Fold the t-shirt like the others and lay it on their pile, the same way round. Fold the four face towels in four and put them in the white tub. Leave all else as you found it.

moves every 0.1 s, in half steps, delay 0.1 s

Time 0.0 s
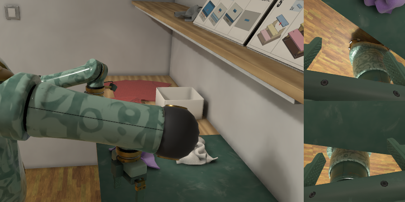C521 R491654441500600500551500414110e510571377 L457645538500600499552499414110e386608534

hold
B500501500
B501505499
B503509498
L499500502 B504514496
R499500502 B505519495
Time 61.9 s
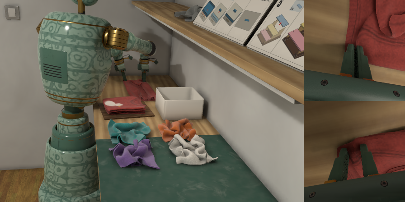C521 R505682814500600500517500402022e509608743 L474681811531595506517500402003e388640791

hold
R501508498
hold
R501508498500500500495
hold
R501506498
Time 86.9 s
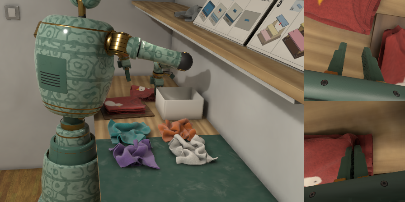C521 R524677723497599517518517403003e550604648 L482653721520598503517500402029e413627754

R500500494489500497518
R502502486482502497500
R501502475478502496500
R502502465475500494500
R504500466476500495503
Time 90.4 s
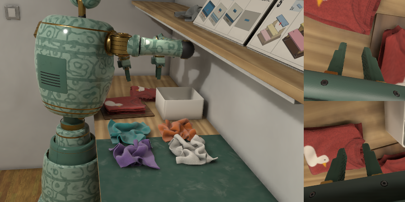C521 R525648721500600500517500401030e552590653 L482653721520598503517500402029e413627754

B500506484
B500509476
R498498499 B500512468
B501515460
B501517452
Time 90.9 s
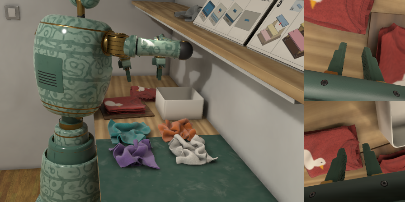C521 R526648714500600500509500400030e546589642 L483653717520598501509500400029e419627756

B501519446
B502522439
B502525433
B502526428
B503527424
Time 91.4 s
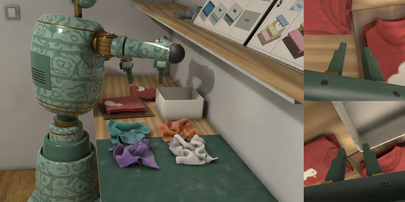C521 R527648694500600500487500401030e530590619 L486653707520598497487500401029e432627759

B503529420
B503530418
B503530418
B503530415
B503530415
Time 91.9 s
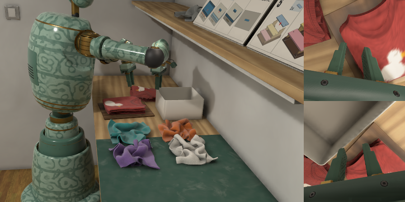C521 R521648668500600501458501409030e501590595 L486653693518598491458500409029e450627758

B503530416
B502530418
B502528422
B502527424
B502526429
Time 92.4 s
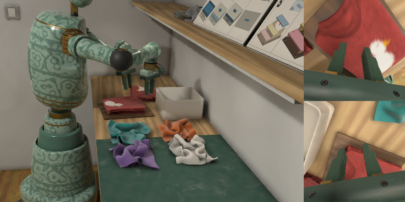C521 R507648644500600500433501426030e467589580 L481653678515598486433500426029e466627752

B502524434
B502522440
L500500500 B502519446
B501517452
B501514461
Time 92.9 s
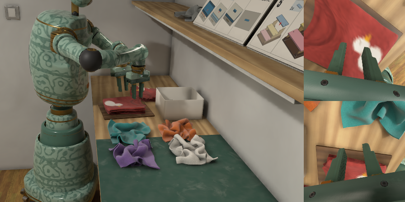C521 R493648630500600500418501443030e441590577 L475653669511598483418500443029e476627744

B501512469
B500509476
B500505485
B500502493
hold
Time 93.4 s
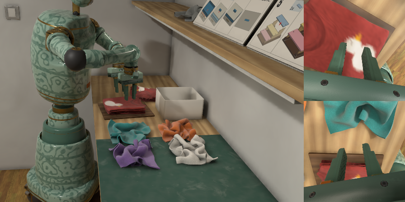C521 R486648625500600500413501451030e431589577 L472653666510598482413500451029e480627741

hold
hold
hold
R494500507500506500500 L503498511502506501503
R489498516500514500503 L506496527502514501504
R486498527500520500500 L511494541504520499500
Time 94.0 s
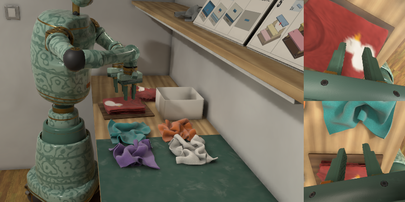C521 R485648626500600500411500454030e431590577 L472653667509598482411500453033e481627744

R482500532500526500503 L515492548506526500500
R481502536500530500500 L519492556508530500500e525482549
R482502540500532500500 L519494560508532500504e525480556
R483500543500532500500 L521496561508534500500e518486551
R483500543500534500504 L522496559508534500500e512492550
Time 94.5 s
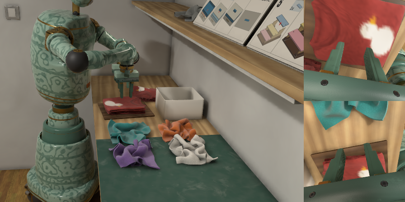C521 R481648635500600500402500478034e435592579 L477651681505599486403502478037e486624757

R484502545500534500500 L523496555508534500500e510492545
R486502546500532500500 L524496553508532500504e510486545
R486504546502532501500 L524498551510532501500
R487504548502534501504 L527498550510534501500
R489502549500534500500 L527500548508534500500e511478541
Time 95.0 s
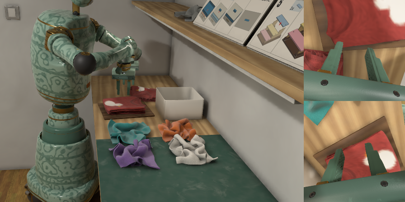C521 R477649647500600500400500509042e442596585 L483650696501600492400502509041e488621769

R489502549500534500500 L526500545508532500503e511474541
R491504550500532500500 L527498542509532498500
R491504550500532500503 L528498538508532500500
R491504550502534499500 L531500536506534500500e500492527
R493502550504532495500 L531500535504534499500e500492529
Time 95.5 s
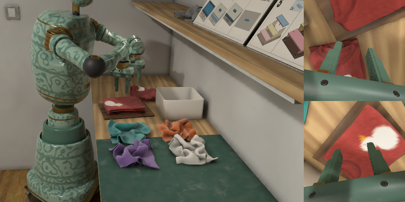C521 R475650660500600500408500539045e451602593 L491650707500600499408500539044e489617777

R495504553504532495500 L532500533502532499500e496498528
R500504556504534495500 L534502531500532500500e494502527
R504504557504534493500 L536506532500532500500e494502527
R505506560504532493500e531508543 L537508530500534500500e493506523
R507506561506532493500e534492546 L537508530500534500500e492506520
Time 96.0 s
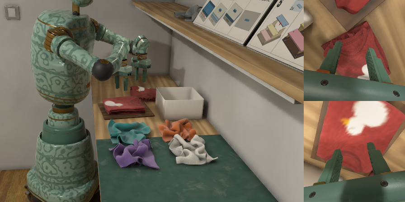C521 R475651675505600502425503566045e459607605 L500651716500600500424500565044e487617785

R509506559506532493500e534486546 L536510527501534498503e492504519
R511508560504534493500e533486550 L536512527501534498500
R513508560504534493500e532484553 L537512524500534500500
R514508563506534493500e531484557 L535514521500532500500e493512504
R517510562506532493500e526486558 L533514516501532498500e494506505
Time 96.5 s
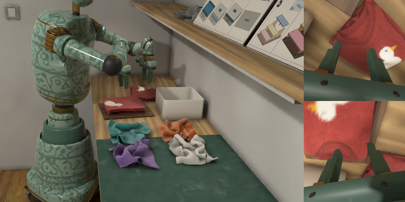C521 R478654691512599503449504586045e468603619 L510654723499600500448500586047e485620788

R517512562504532493500e523492561 L531514514501534498500
R519514560504532493500e519492560 L531516509500532500500
R525524562506530493500e517492562 L528526504500530500500
R532534562506526493500e514492563 L528532498501526498500
R537542559504522493500e510502564 L523538494501524498500
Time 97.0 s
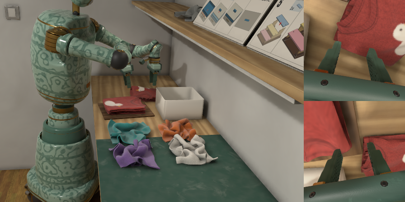C521 R483659708518598502476502597045e473600636 L519660725499600500475500597047e483626784

R538544555504520493500e505508560 L519538491501522498500
R532538545504516493500e501508551 L516534490501516498500
R524528532504512495500e500508535 L511526493499512498500
R514516517 L504514495
R505504506501502498500 L501502498500502500500
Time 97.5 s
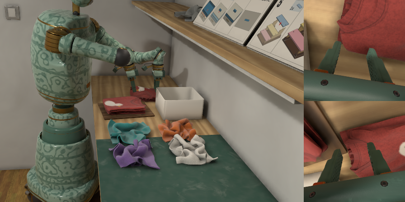C521 R492669720524597502491500600045e473602648 L523669723500600500491500600047e480632779

R500498500
hold
R500500500 L500500500
R501504504 L501504504
R503508509501500498500 L502508509
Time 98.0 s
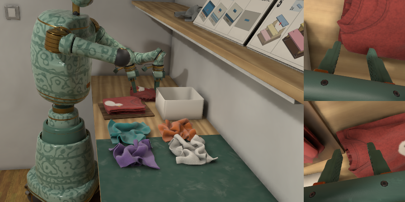C521 R492669720524597502491500600045e473602648 L524669723500600500491500600047e480632779

R505512512 L502512513
R506516514501500496500 L504518516501500498500
R505520510501500496500 L502522513
R503524505501500496500e498506508 L502524507
R499524502e500502506 L499524502
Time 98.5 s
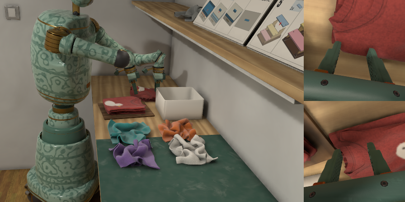C521 R493674723527596502491500600045e473605651 L524674727500600500491500600047e478635780

R498524499e498502506 L500524500
R498520499 L500522500500500500497
R500514500 L498514499498500499508
L498508501
R500502500
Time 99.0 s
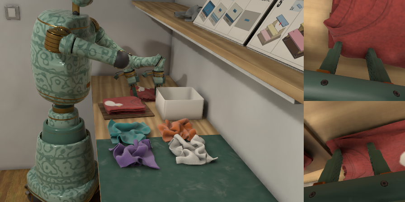C521 R493679723527596503491500600045e472606652 L524679727500600499491501600045e476637779

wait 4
R498500499
R498504499 L498504499
R500506500
R500506500 L500504500
R500504500 L500504500
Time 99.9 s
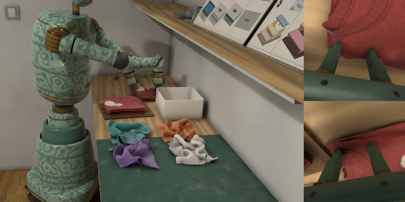C521 R494680723527596503491500600045e472607652 L524680727500600499491501600045e475637779

R498504499
R498504499 L498504499
R500504500
R500504500 L500504500
R498506499 L500504500
hold
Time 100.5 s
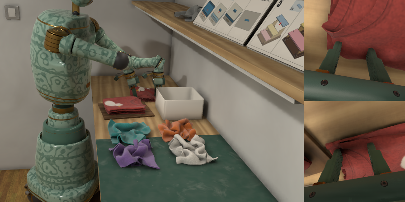C521 R493680724528596503491499600045e472607652 L525680727500600500491501600045e475637779

L498506499
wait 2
L500504500
L500504500502500501500
R500504500502500501500
L498506499502500501500
R498506499501500502500 L498504499504500501500
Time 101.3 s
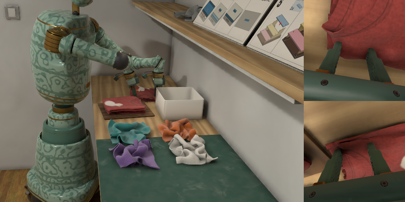C521 R494680724528596504491498600045e472608652 L525681727500600501491499600045e476637779

hold
R500506500502500501496 L500506500500500500496
R500506500500500500500
hold
L499504502
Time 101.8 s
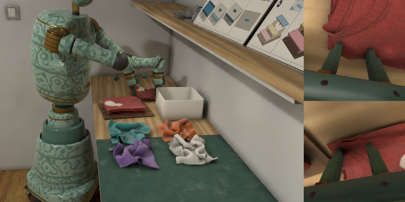C521 R494681724527596505491497600042e472608651 L525681727500600502492498600041e476637778

R498506499500500500495 L499504502500500500495
hold
R500506500499500502496 L498506499500500500496
L499506502
R499506502498500499494 L499506502500500500495
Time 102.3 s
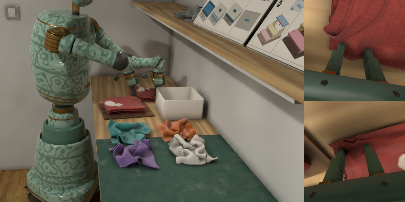C521 R494681724527596505491497600034e472608651 L524681727500600502491498600033e476637778

hold
R500506500500500500496 L499504502502500501495
L499506504
R500506500499500502495 L499506502500500500496
hold
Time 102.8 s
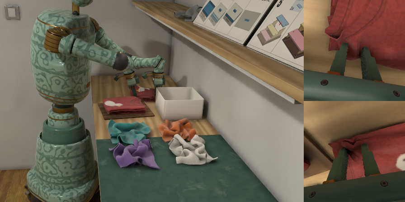C521 R493681724527596505491497600021e472608652 L524681727500600502492498600021e476637779

R499506502498500499494 L499506504500500500494
hold
R499506502500500500496 L499506504500500500496
hold
R500506500499500502496 L499506504502500501496
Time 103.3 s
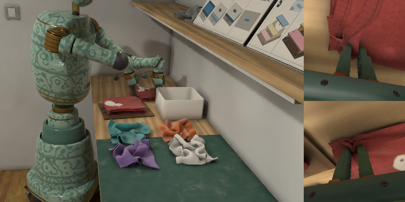C521 R493680724527596505491497600013e472608652 L524681727500600501491499600013e476637779

R499506502
R499506502500500500497 L499506502500500500497
L499506504
hold
hold
